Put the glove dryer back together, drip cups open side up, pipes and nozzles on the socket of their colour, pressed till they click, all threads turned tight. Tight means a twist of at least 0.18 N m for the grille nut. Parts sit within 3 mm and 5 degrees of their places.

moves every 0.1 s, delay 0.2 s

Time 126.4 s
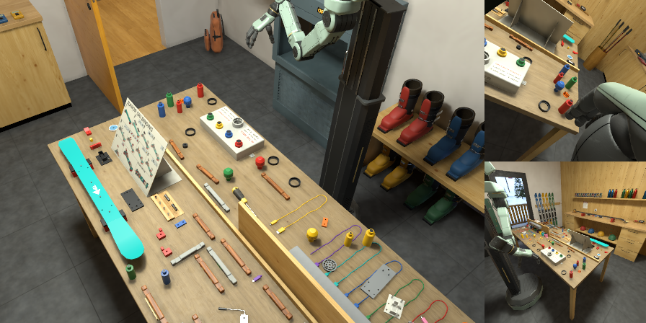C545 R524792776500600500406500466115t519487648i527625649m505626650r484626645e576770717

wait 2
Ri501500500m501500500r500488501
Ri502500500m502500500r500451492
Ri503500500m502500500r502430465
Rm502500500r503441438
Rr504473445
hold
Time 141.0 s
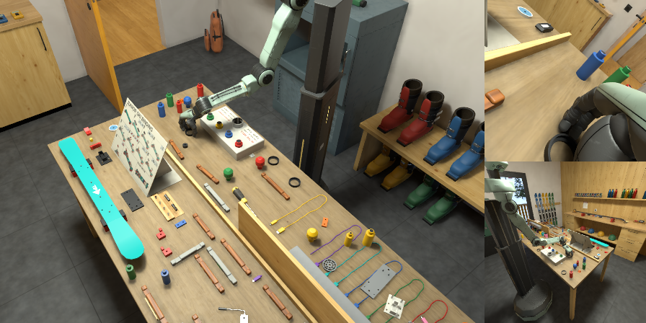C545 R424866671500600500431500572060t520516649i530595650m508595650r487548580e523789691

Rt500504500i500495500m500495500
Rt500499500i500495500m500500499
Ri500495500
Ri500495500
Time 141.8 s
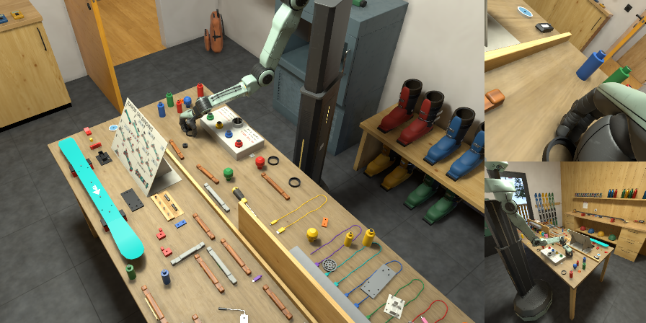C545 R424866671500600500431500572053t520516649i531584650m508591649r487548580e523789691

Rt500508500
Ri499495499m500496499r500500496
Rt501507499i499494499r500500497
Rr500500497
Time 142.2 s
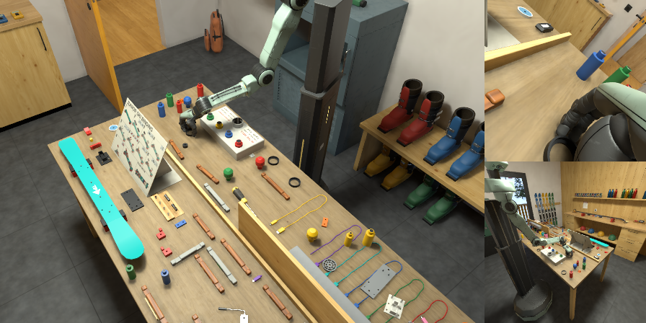C545 R424866671500600500431500572050t519519649i531586650m508591650r487548576e523789691

R500498501t501508499r500501497
R501489501
R503479501i500496500r500501497
R510469504
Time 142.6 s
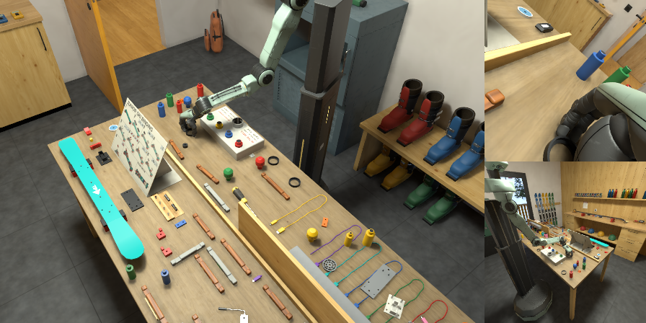C545 R424865671500600500431500572050t520519648i531585650m508590649r487549572e523789691

R517463509r500501497
R521459511
R524457512
R529463514r500502499
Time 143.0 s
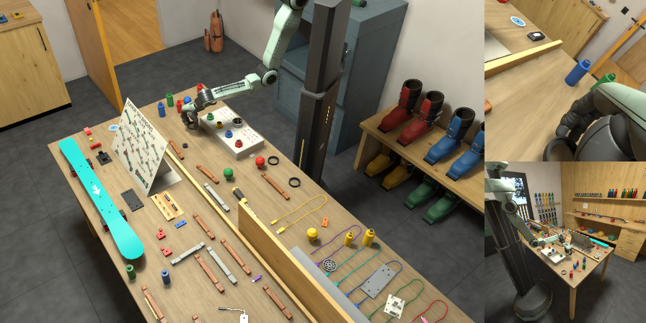C545 R430851674500600500431500572050t520519648i531585650m508590649r486550569e532792696

R534471517
R538487519
R540503518
R528515513
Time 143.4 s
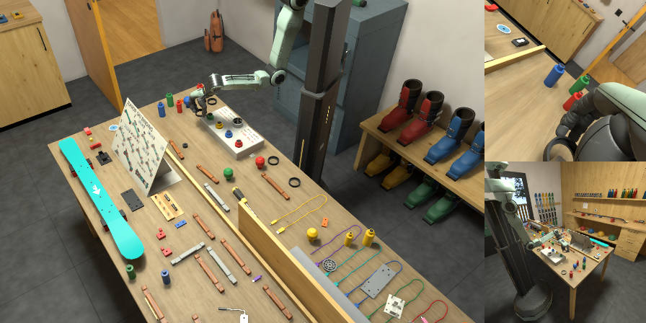C545 R445836681499600499430500572050t520519648i531585650m508590649r486552568e545796702

R512520506
R502515501
hold
hold
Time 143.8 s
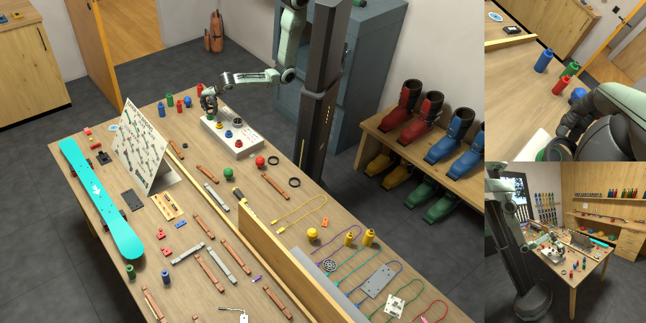C545 R453842685500600500431500572050t520519648i531585650m508590649r486552568e553796707

hold
R501500501
hold
Rt502508500i499495499
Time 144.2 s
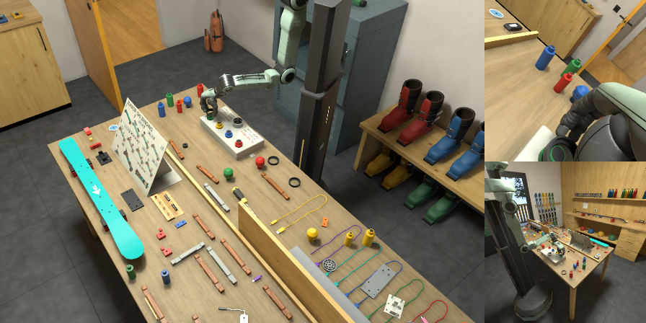C545 R453842685500600500431500572050t520519648i531585650m508590649r486552568e552796706

hold
hold
R496499501
R492499502
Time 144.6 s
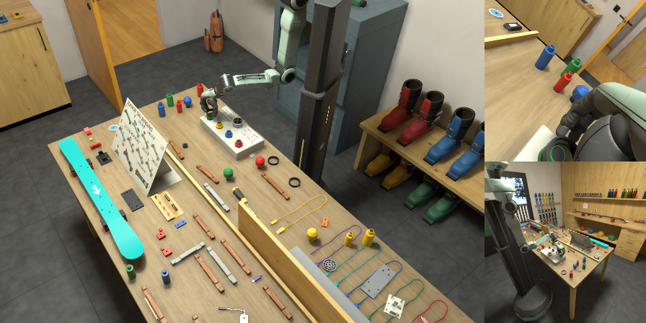C545 R453843685500600500431500572050t521519649i531585650m508590649r486552568e553796707

R494500501
hold
hold
hold
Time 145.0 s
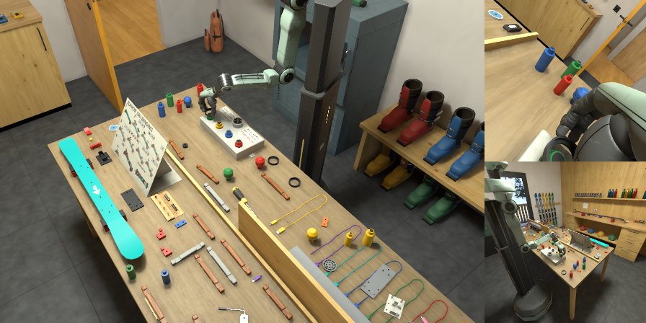C545 R451843685500600500431500572050t521519649i531585650m508590649r486552568e551796706

hold
hold
hold
R500501501
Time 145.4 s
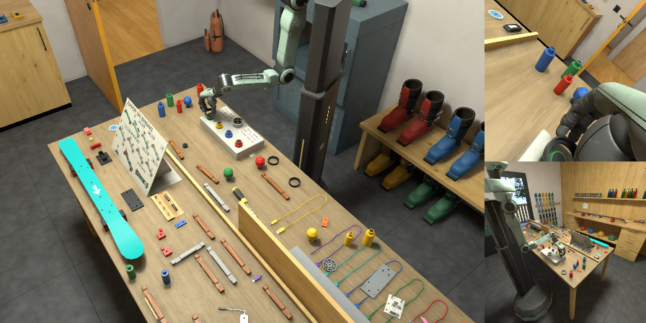C545 R451843685500600500431500572050t521519649i531585650m508590649r486552568e551796706

R500502501
R500509501
R500517501
R500520500
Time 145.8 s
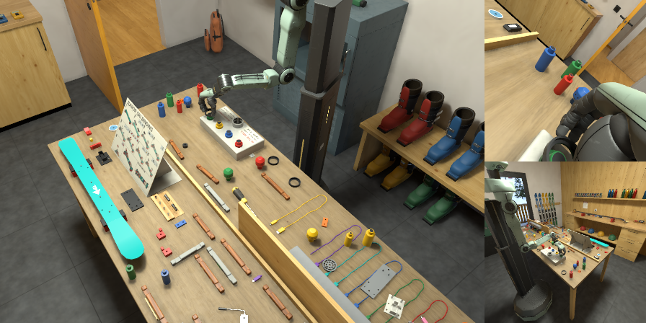C545 R451844685500600500431500572050t521519649i531585650m508590649r486552568e551796706

R500518500
R500511500
Rt500508499
hold
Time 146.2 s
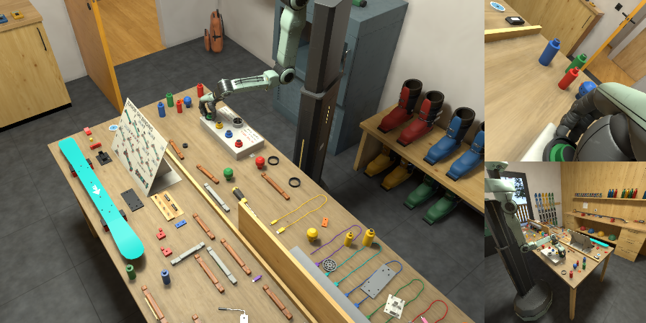C545 R451851686500600500431500572049t521519649i531584650m508590649r486552568e552796706

hold
Rt500504500i500498500m500499500
Rt500501500i500501500m500501500
Rt500499500
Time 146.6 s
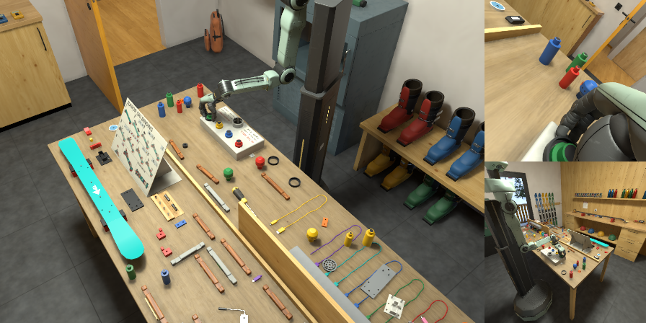C545 R451851685500600500431500572050t520518649i531584650m508590649r486552568e552796706

Ri500501500m500501500
Rt500499500i500501500m500501500
Rt500499500i500502500m500502500
Rt500495500i500507500m500505500r500500501
Rt500492500i500514500m500508500r500498505
Rt500491500i500517500m500505501r500499506
Rt499494499i500515499m500502500r500499506
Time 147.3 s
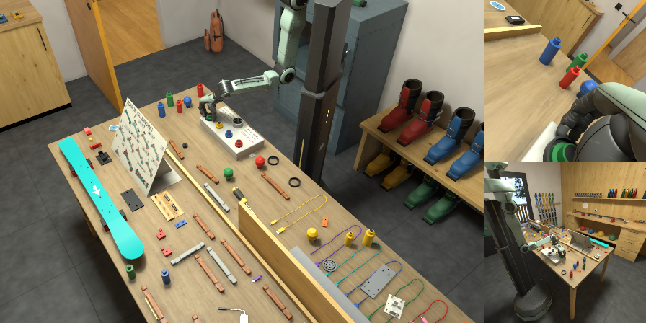C545 R451852685500600500431500572057t520515649i531589650m508595649r486552568e552796706

Rt499500499i500510499m500501500r500499506
Rt500504500i500499500r500498505
Rt500505501i500494501m500502501r500498504
Ri500497501m500501501
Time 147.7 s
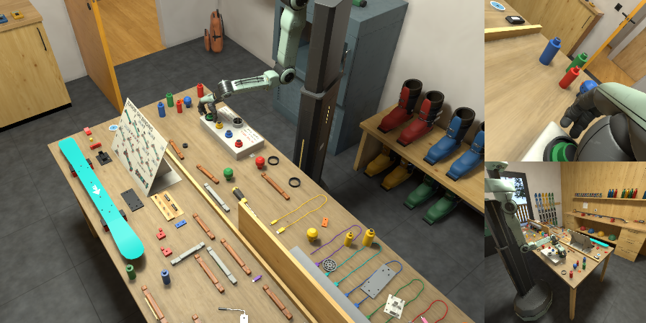C545 R451852685500600500431500572073t519509648i531606649m508598649r487550577e552796706

Rt500503500i500496500
Rt500503500i500499500m500499500
Rt500507500i500497500m500497500r500501497
Rt500508500i500497500m500497500r500500496
hold
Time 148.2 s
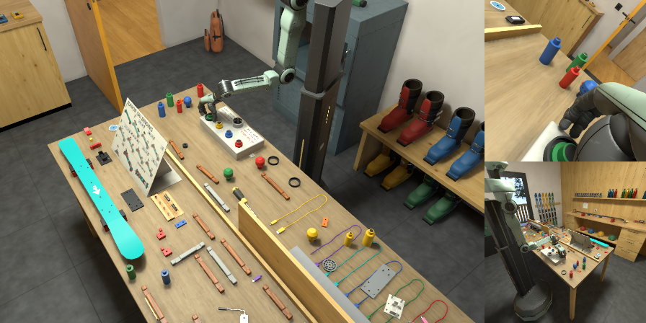C545 R451852685500600500431500572067t520513649i531600650m508598650r487548579e552796706

Ri500497500r500500497
Rt500502500i500499500m500501500r500500497
Ri500498500m500497500r500501497
hold
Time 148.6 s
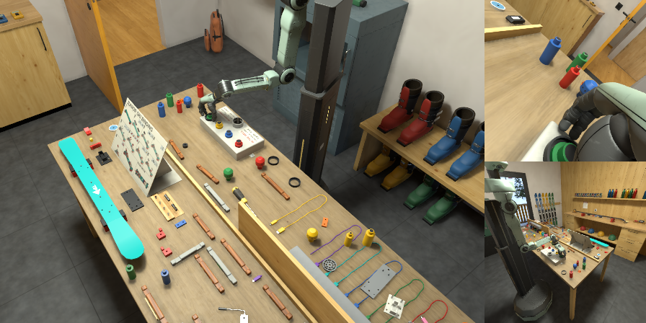C545 R451851685500600500431500572059t520518649i531596650m508596650r487549575e552796706

R500496500i500499500r500501501
R500485500i500499500r500500502
R504479494500493500500t500500499i500501500r500500502
R512481484500482500500t500496500i500503500m500505500r500499503
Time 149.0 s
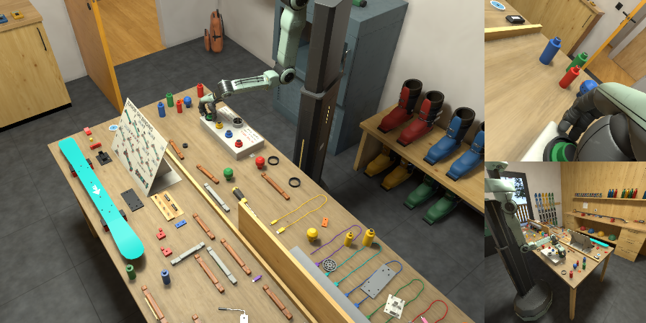C545 R451850685500600500431500572057t520518649i531595650m508593650r487550573e552796706

R518486476500474500500t500491500i500507500m500509500r500499505
R520490473500471500500t500491500i500507500m500510500r500499505
R520492472500470500500
R519493472500469500500
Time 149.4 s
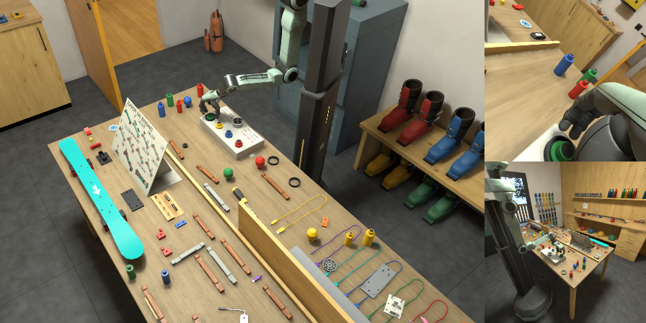C545 R457842678500600500413500548068t520513649i531600650m508599650r487548578e560796711

R519493472499469500500
R520493472499469500500
R521493472499469499500
R520493473499470499500
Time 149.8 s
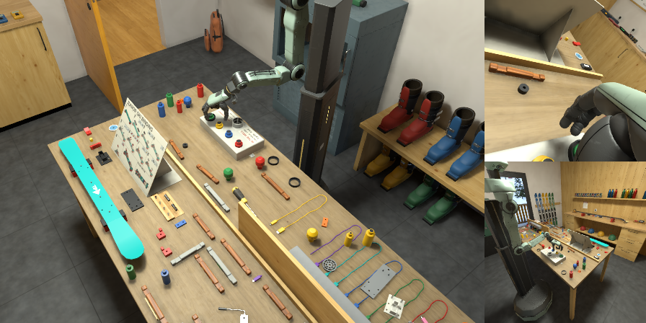C545 R465839665500600501400500503075t520509649i531603650m508604650r487548580e567796716

R520494473499470500500
R521495474499469500500
R522496476499469499500
R523498477499469499500
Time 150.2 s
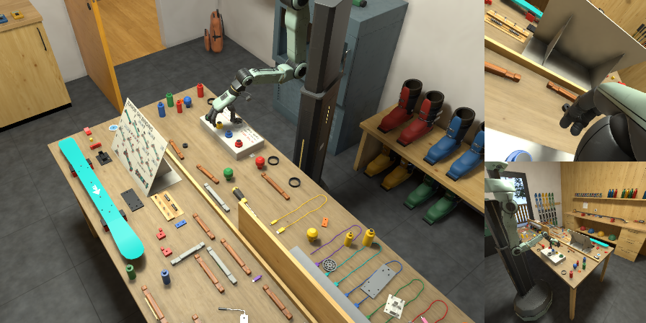C545 R474836653499600501410500457075t520509649i531603650m508604650r487548580e569795718

R523499477499470499500
R523500478499470499500
R524501479499469499500
R525502481499469499500
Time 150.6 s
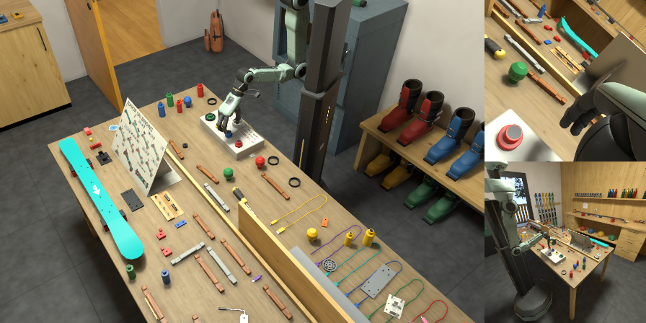C545 R484835643499600501439500421075t520509649i531603650m508604650r487548580e568795717

R526503482500469499500
R527504483500469499500
R527505484499470498500
R528506485499470498500
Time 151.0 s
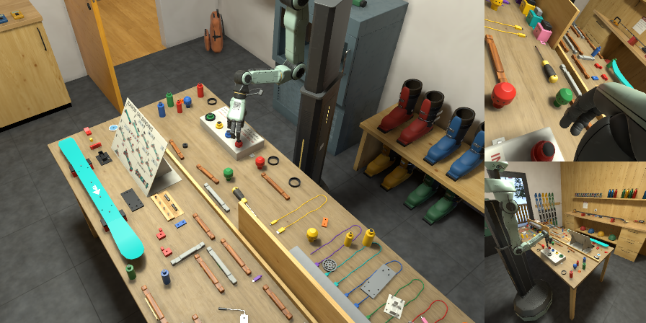C545 R495836634499600501482501402075t520509649i531603650m508604650r487548580e564796714

R528507485500469499500
R529509486500469499500
R530510487500469499500
R530510488500469499500
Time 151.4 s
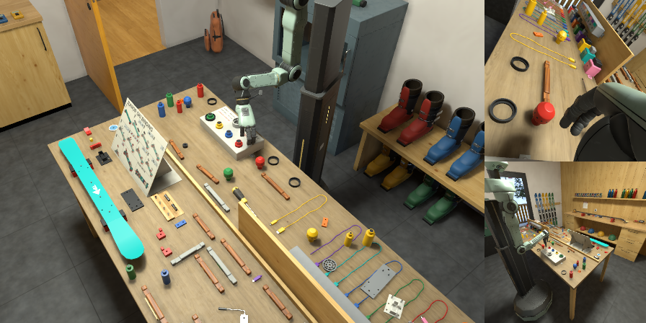C545 R510840626499600500534500406075t520509649i531603650m508604650r487548580e558796710

R530509488500470499500
R530509488500470499500
R530511488500470499500
R529513488500470499500
